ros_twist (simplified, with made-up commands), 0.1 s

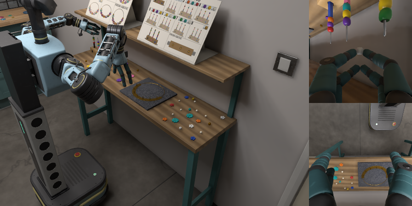R 251 -350 1072, 0 0 -100, 0 100 0, 112, tips 19 -66 131, 19 66 131, -19 66 131, -19 -66 131. L 611 426 996, 70 -59 -39, 64 77 0, 10, tips 18 11 131, 19 -15 131, -19 -9 129, -19 7 129. Base. Camera -361 -1271 1706, 55 60 -58, 74 -67 1

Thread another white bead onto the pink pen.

right_twist: {linear: {x: 0.000, y: 0.000, z: 0.000}, angular: {x: 0.00, y: 0.00, z: 0.00}}
right_gripper: {position: 0.112}
right_thumb: {thumb_x: 0.000, thumb_y: 0.000, thumb_z: 0.000}
right_index: {index_x: 0.000, index_y: 0.000, index_z: 0.000}
right_middle: {middle_x: 0.000, middle_y: 0.000, middle_z: 0.000}
right_ring: {ring_x: 0.000, ring_y: 0.000, ring_z: 0.000}
left_twist: {linear: {x: -0.019, y: -0.023, z: -0.013}, angular: {x: 0.11, y: 0.17, z: 0.48}}
left_gripper: {position: 0.000}
left_thumb: {thumb_x: 0.000, thumb_y: 0.000, thumb_z: 0.000}
left_index: {index_x: 0.000, index_y: 0.000, index_z: 0.000}
left_middle: {middle_x: 0.000, middle_y: 0.000, middle_z: 0.000}
left_ring: {ring_x: 0.000, ring_y: 0.000, ring_z: 0.000}
cmd_vel: {linear: {x: 0.000, y: 0.000}, angular: {z: 0.00}}
